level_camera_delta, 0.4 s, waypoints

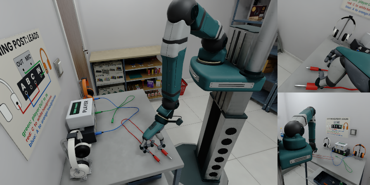R 47 566 417, 11 93 -35, -96 1 -27, 23, tips 16 21 106, 17 73 107, 7 43 74. Base. Camera 594, -2 51 86, 100 4 0

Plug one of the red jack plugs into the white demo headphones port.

R502504496500500500499t501503500i500498500m500500500 B500500501
